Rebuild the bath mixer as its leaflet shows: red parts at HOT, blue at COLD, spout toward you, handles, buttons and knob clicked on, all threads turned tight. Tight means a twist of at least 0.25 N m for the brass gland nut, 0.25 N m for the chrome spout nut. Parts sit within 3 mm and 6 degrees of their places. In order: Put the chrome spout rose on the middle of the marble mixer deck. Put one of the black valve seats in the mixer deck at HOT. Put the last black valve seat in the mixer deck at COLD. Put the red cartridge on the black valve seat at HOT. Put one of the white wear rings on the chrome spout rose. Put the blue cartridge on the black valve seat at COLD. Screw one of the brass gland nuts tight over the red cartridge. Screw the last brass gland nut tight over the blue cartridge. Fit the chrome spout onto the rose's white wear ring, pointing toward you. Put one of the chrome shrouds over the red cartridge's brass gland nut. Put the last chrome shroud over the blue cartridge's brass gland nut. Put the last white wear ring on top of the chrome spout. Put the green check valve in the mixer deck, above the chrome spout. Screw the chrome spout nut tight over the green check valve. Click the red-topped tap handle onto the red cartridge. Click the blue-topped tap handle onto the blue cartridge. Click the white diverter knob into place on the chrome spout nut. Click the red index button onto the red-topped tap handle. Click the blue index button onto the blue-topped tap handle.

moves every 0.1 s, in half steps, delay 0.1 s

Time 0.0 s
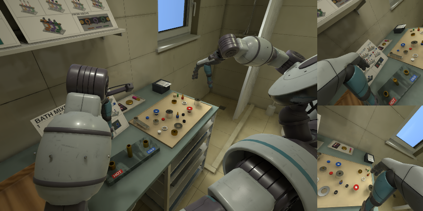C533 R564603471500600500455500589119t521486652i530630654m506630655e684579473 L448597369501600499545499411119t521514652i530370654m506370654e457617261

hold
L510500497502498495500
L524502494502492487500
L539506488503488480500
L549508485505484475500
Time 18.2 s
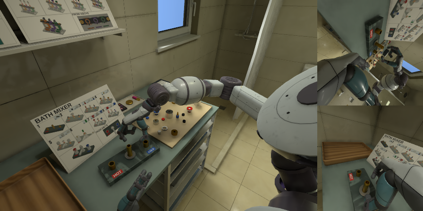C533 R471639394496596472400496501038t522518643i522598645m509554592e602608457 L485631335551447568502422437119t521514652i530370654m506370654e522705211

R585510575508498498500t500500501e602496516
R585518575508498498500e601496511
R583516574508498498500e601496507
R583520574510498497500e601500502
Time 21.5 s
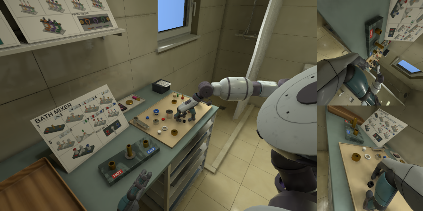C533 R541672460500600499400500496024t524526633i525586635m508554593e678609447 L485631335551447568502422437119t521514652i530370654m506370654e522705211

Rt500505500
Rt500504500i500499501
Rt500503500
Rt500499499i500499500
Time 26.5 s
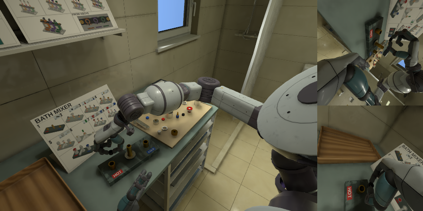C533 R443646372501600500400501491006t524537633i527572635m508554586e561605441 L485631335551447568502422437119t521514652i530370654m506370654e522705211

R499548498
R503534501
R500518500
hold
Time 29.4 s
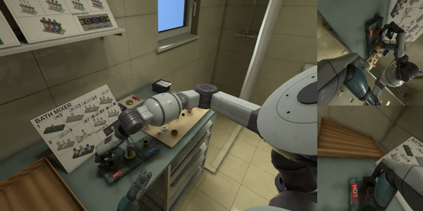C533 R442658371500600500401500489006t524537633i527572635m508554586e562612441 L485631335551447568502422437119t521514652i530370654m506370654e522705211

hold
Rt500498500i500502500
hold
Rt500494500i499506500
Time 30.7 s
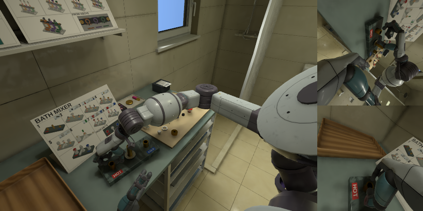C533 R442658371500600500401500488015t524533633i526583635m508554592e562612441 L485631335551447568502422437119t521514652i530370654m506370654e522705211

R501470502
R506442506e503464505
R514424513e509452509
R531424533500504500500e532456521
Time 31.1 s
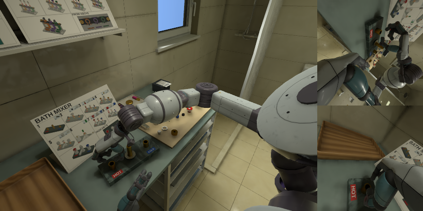C533 R443650372500600500401500488016t525533633i526584635m508554593e563605442 L485631335551447568502422437119t521514652i530370654m506370654e522705211

R552442554500506500500e560470536
R571474573499508498500e584488546
R579498580499508498500e595502546
R581514584499508498500e601512544
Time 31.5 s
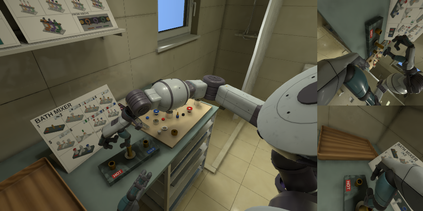C533 R454640383500600500400500493016t525533633i526584635m508554593e578602450 L485631335551447568502422437119t521514652i530370654m506370654e522705211

R581514584499506498500e602512538
R583514583499506498500e610510536
R584514584500508500500e611508529
R584516584502508499500e607508522
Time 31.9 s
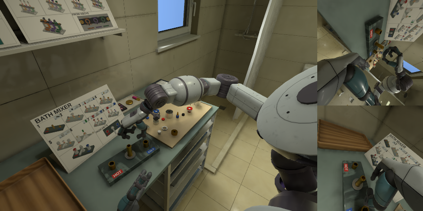C533 R471643399499600500400499498016t525533633i526584635m508554593e600604457 L485631335551447568502422437119t521514652i530370654m506370654e522705211

R581516584501508497500e607506518
R581516584499508498500e609506512
R581516584499508498500e608504508
R583514583499506498500e613504503
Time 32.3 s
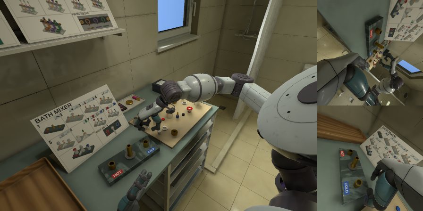C533 R489646417499600500400499504016t525533633i526584635m508554593e623606459 L485631335551447568502422437119t521514652i530370654m506370654e522705211

R583516583499506498500e607502497
R581514584499508498500e610500493
R581516584502508499500e603500488
R583514583502508499500e602498484
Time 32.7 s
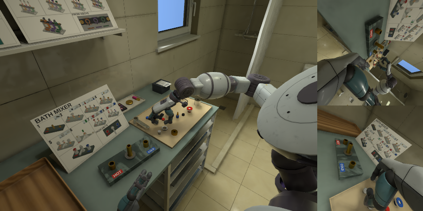C533 R506649433500600500400500509016t525533633i526584635m508554593e645606458 L485631335551447568502422437119t521514652i530370654m506370654e522705211

R583514583499508498500e596498480
R583514583499508498500e590496477
R581516584500508500500e588496473
R581514584500508500500e582494472
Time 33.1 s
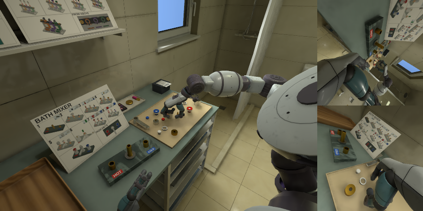C533 R523652450500600500401500514016t525533633i526584635m508554593e665606453 L485631335551447568502422437119t521514652i530370654m506370654e522705211

R581516584500508500500e575494471
R579516580499508498500
R575514576500506500500
R564510563500506500500
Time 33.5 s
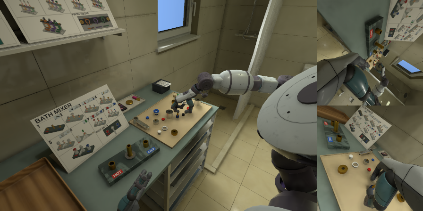C533 R540655466500600500402500519016t525533633i526584635m508554593e679605446 L485631335551447568502422437119t521514652i530370654m506370654e522705211

R550508550
R531506533501504497500
R520504521
hold
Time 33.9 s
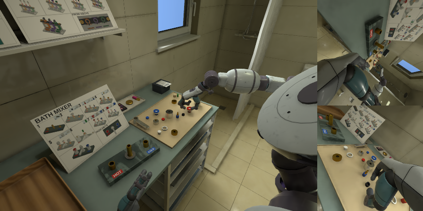C533 R549657475500600500402500522016t525533633i526584635m508554593e685604444 L485631335551447568502422437119t521514652i530370654m506370654e522705211

hold
R500500500
hold
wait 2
R492510502
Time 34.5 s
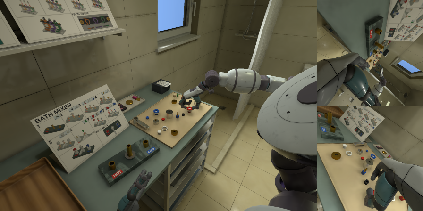C533 R550657476500600500403500522016t525533633i526584635m508554593e685604444 L485631335551447568502422437119t521514652i530370654m506370654e522705211

R483522502
R469540505
R461550507
R467554506
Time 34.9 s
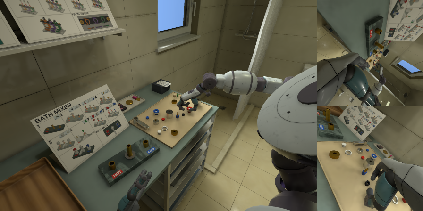C533 R544665478501600500403501522016t525533633i526584635m508554593e680606446 L485631335551447568502422437119t521514652i530370654m506370654e522705211

R479548502501500502500e480508509
R491534500e495500503
R497522499
R500512500
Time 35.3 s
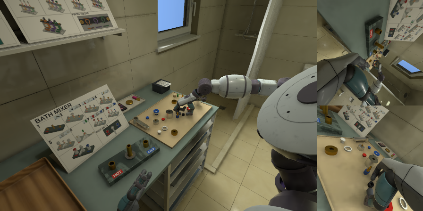C533 R542672478500600500403500522016t525533633i526584635m508554593e677608447 L485631335551447568502422437119t521514652i530370654m506370654e522705211

hold
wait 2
R500498500t500504500i500497501
R500496500t499505500i500496501
R500496500
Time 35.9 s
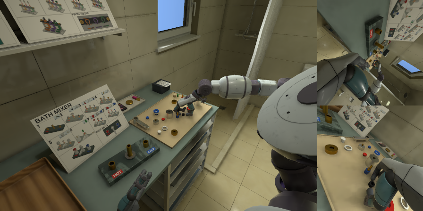C533 R542672478500600500403500522013t525534633i526582635m508554593e677608447 L485631335551447568502422437119t521514652i530370654m506370654e522705211

Rt500503500i501495500
Ri500495500
Ri500495500
Rt500502500i501495500
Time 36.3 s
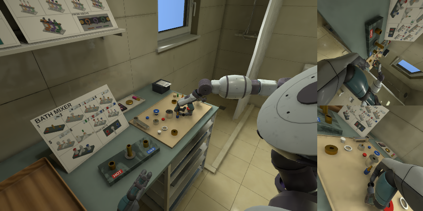C533 R542671478500600500403500522007t524538633i526576636m508554593e677608447 L485631335551447568502422437119t521514652i530370654m506370654e522705211

Rt500499499i500499499
Rt500500499i500499499m500500497
Rt500503499i500497499m500499496
hold
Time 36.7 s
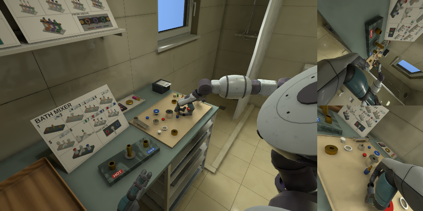C533 R542671478500600500403500522007t524537633i527575635m509554591e677608447 L485631335551447568502422437119t521514652i530370654m506370654e522705211

Rm500500496
Rt501502499
R500498500
R500490500m500500499
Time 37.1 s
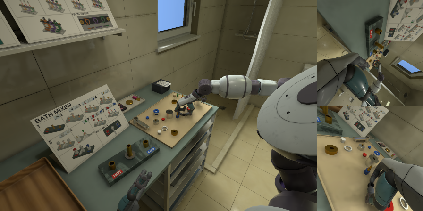C533 R542671478500600500403500522005t524538633i527574636m509554587e677608447 L485631335551447568502422437119t521514652i530370654m506370654e522705211

R500480500
R500460500
R498440496
R487420484
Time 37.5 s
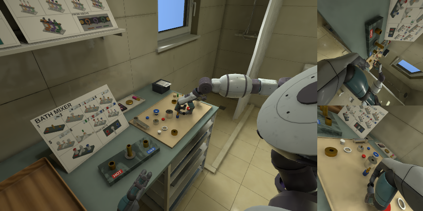C533 R542666478500600500403500522005t524538633i527574636m509554586e678606447 L485631335551447568502422437119t521514652i530370654m506370654e522705211

R474414469
R455432445499498498500
R438456427499496498500e452492521
R429482413e438496524
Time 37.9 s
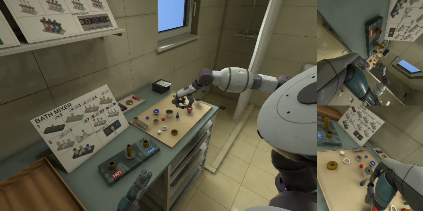C533 R535651470500600500402500522005t524538633i527574636m509554586e671605450 L485631335551447568502422437119t521514652i530370654m506370654e522705211

R428494412500498500500e435500523
R427504410500498500500e428508523
R427502410500496500500e425506522
R426504408e416506520
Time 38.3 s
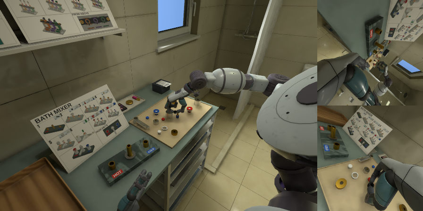C533 R520649452500600500402500520005t524538633i527574636m509554586e657605455 L485631335551447567502422437119t521514652i530370654m506370654e522705211

R426504408e415506519
R427502410501498502500e410506514
R427502410501496502500e406508512
R427502410e400506508
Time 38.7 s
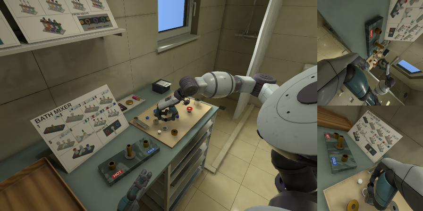C533 R504650434500600500402500518005t524538633i527574636m509554586e638606459 L485631335551447568502422437119t521514652i530370654m506370654e522705211

R427504410500498500500e398506505
R428502412500498500500e398504500
R432500416e402504496
R442502429498498501500e414504492
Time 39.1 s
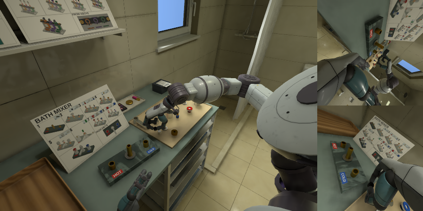C533 R489650416500600500401500517005t524538633i527574636m509554586e617607459 L485631335551447568502422437119t521514652i530370654m506370654e522705211

R454504443
R470514461501498502500
R483522477501498502500
R494524492
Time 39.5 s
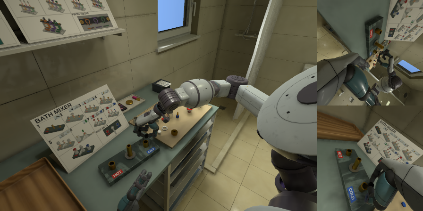C533 R481652405500600500401500516005t524538633i527574636m509554586e606609458 L485631335551447568502422437119t521514652i530370654m506370654e522705211

R499520498
R500512500
hold
R500500500
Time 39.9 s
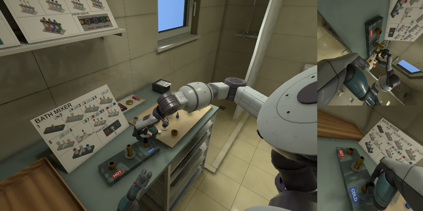C533 R480656405500600500401500515005t524538633i527574636m509554586e606611457 L485631335551447568502422437119t521514652i530370654m506370654e522705211

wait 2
R500504500
R499506498
R501508497
R501506497
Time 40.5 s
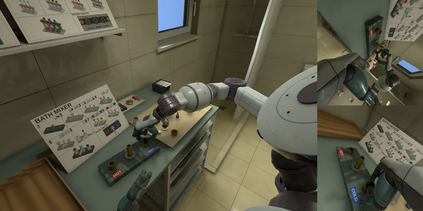C533 R480656404500600500401500515005t524538633i527574636m509554586e606611457 L485631335551447568502422437119t521514652i530370654m506370654e522705211

hold
hold
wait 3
R499500498
R497502499
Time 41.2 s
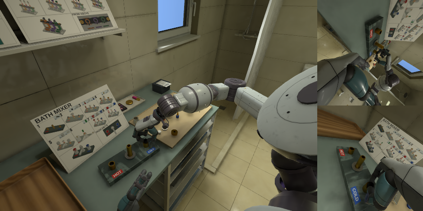C533 R480657404500600500401500515005t524538633i527574636m509554586e606612457 L485631335551447568502422437119t521514652i530370654m506370654e522705211

R497506499
R500508500
hold
hold
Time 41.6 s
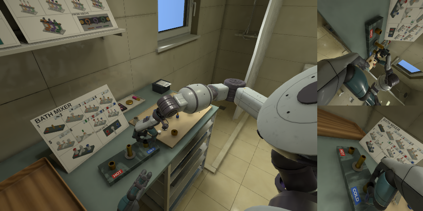C533 R480658404500600500401500515005t524538633i527574636m509554586e606612457 L485631335551447568502422437119t521514652i530370654m506370654e522705211

hold
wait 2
R500496500
R500490500
R500486500
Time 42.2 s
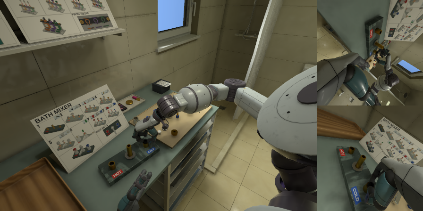C533 R480657404500600500401500515005t524538633i527574636m509554586e606612457 L485631335551447568502422437119t521514652i530370654m506370654e522705211

R500486500
R500496500
R500504500
Re500494500
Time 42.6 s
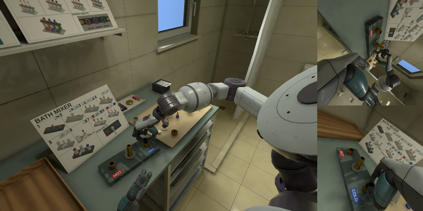C533 R480656404500600500401500515005t524538633i527574636m509554586e606611457 L485631335551447568502422437119t521514652i530370654m506370654e522705211

hold
hold
hold
hold
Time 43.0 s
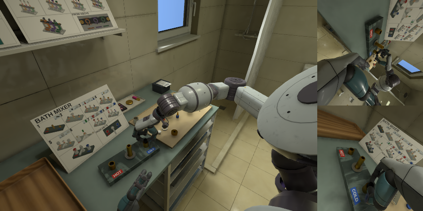C533 R480656404500600500401500515005t524538633i527574636m509554586e606610457 L485631335551447568502422437119t521514652i530370654m506370654e522705211

R500504500
R500506500
hold
hold
hold
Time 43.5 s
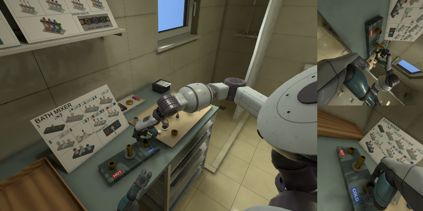C533 R480657404500600500401500515005t524538633i527574636m509554586e606611457 L485631335551447568502422437119t521514652i530370654m506370654e522705211

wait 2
R501502502
hold
R500506500
R500508500
hold
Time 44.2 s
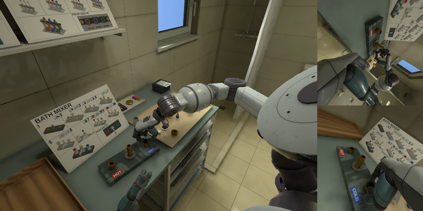C533 R480658404500600500401500515005t524538633i527574636m509554586e606611457 L485631335551447568502422437119t521514652i530370654m506370654e522705211

hold
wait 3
R500496500
R500490500
R500486500
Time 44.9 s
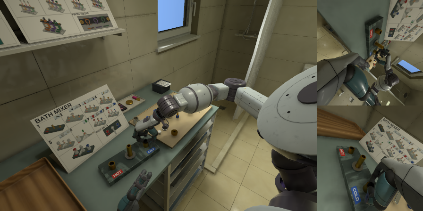C533 R480657404500600500401500515005t524538633i527574636m509554586e606611457 L485631335551447568502422437119t521514652i530370654m506370654e522705211

R500488500
R500496500
R500504500
hold
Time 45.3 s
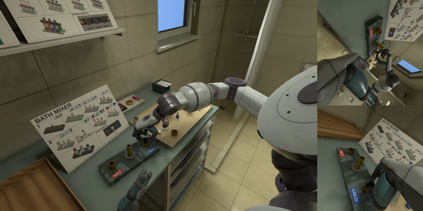C533 R480656404500600500401500515005t524538633i527574636m509554586e606611457 L485631335551447568502422437119t521514652i530370654m506370654e522705211

hold
hold
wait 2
R498502501
R498506501
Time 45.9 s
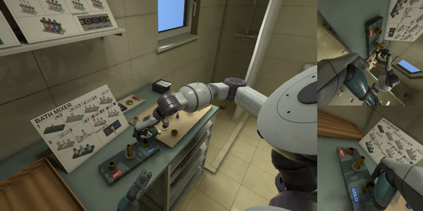C533 R480656404500600500401500515005t524538633i527574636m509554586e606611457 L485631335551447568502422437119t521514652i530370654m506370654e522705211

hold
hold
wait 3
R501500497
R501502497
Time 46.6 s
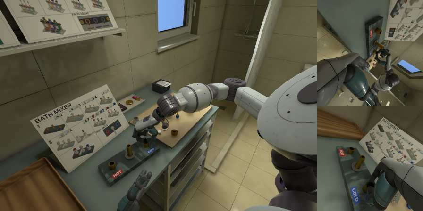C533 R480657404500600500401500515005t524538633i527574636m509554586e606611457 L485631335551447568502422437119t521514652i530370654m506370654e522705211

R501504497
R500506500
hold
hold
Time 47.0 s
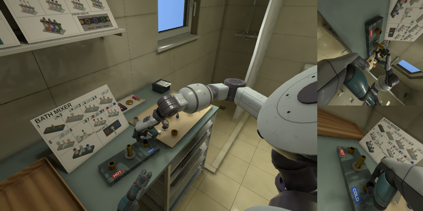C533 R480658404500600500401500515005t524538633i527574636m509554586e606612457 L485631335551447568502422437119t521514652i530370654m506370654e522705211

R500502500
hold
hold
R500494500
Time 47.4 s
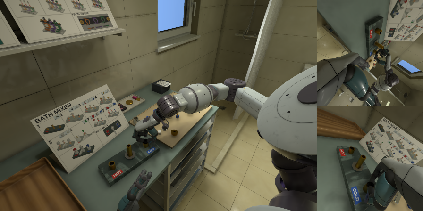C533 R480658404500600500401500515005t524538633i527574636m509554586e606612457 L485631335551447568502422437119t521514652i530370654m506370654e522705211

R500488500
R500484500
R500488500
R500496500
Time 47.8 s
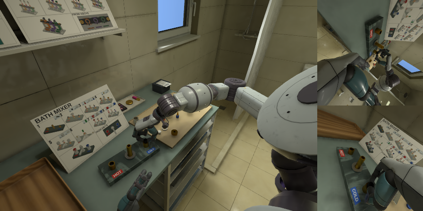C533 R480656404500600500401500515005t524538633i527574636m509554586e606611457 L485631335551447568502422437119t521514652i530370654m506370654e522705211

R500504500
R500506500
hold
hold
